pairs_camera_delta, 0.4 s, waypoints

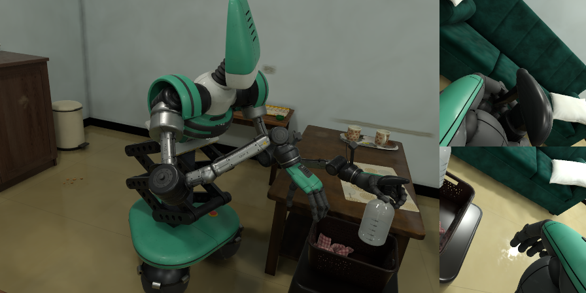R 238 174 942, -7 92 38, 82 27 -50, 73, tips 15 3 124, 21 91 125, 4 91 125, -12 91 122, -28 92 108. L 537 163 1031, 10 54 -83, -99 -2 -13, 37, tips 15 -18 124, 21 -73 125, 4 -67 125, -12 -66 121, -28 -71 109. Base. Camera 1183, 8 -92 -38

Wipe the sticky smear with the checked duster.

R: position x=+2 y=-1 z=+1 rotation rx=-0.1 ry=+0.0 rz=-0.1 grip=-1 thumb thumb_x=+0 thumb_y=+0 thumb_z=+0 index index_x=+0 index_y=+1 index_z=+0 middle middle_x=+0 middle_y=+0 middle_z=+0 ring ring_x=+0 ring_y=+0 ring_z=+0 | L: position x=+13 y=-51 z=+70 rotation rx=-1.1 ry=-8.7 rz=-0.2 grip=-15 thumb thumb_x=+2 thumb_y=-7 thumb_z=+0 index index_x=+0 index_y=+3 index_z=-1 middle middle_x=+0 middle_y=+3 middle_z=-1 ring ring_x=+0 ring_y=+0 ring_z=+0 little little_x=+0 little_y=+1 little_z=+0 | base forward=+0 left=+0 turn_left=+0.0
